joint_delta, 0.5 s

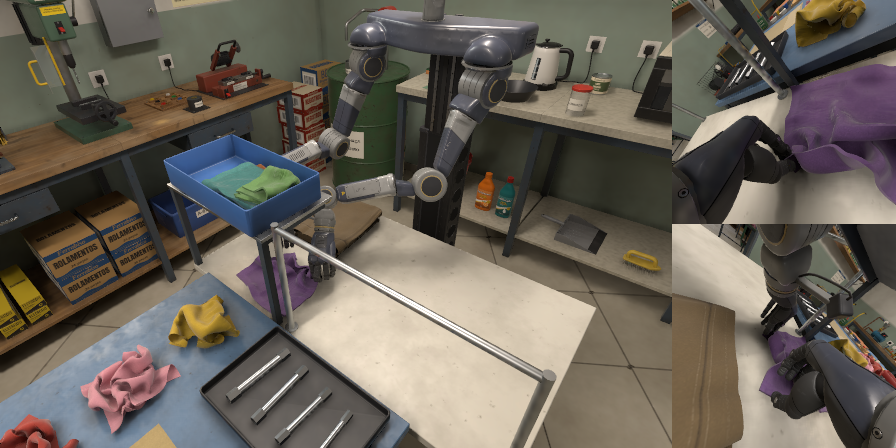R joints 27 29 -30 62 61 -67 -73, 554 -131 55, 10 19 -98, 46 86 22, 25, tips 15 27 124, 21 67 125, 4 67 125, -12 68 121, -28 70 109. L joints -15 38 -38 48 -18 -76 88, 579 32 22, 4 3 -100, -80 -60 -5, 0, tips 16 -37 125, 22 -53 126, 9 -52 126, -12 -47 122, -27 -49 109. Torso joints 658. Base. Camera 1131 719 845, -55 -60 -58, -71 70 -5

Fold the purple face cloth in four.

R515482499545476489533504t500498500i500502500m500502500r500502500l500502500 L524484485543492486482500t505457476i497526487m497512493r500500500l500500500 B500500500
